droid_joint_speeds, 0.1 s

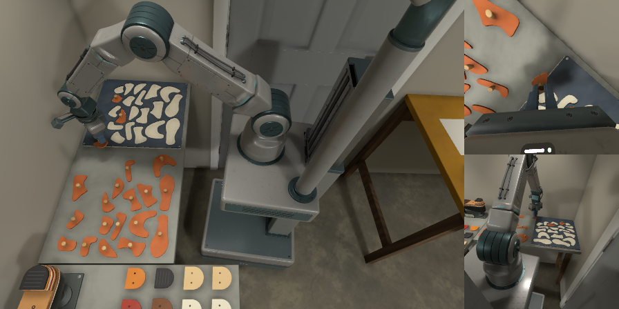R joints -5 49 -5 90 6 42 -53, 630 14 867, 0 1 -100, 77 -64 -1, 11. Torso joints 552. Base. Camera 159 539 1687, -1 -55 -84, -99 -11 8

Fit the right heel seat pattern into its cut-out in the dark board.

[0.08, 0.06, -0.17, -0.10, 0.17, 0.07, 0.43, 1.00, 0.000, 0.000, 0.000, 0.00]
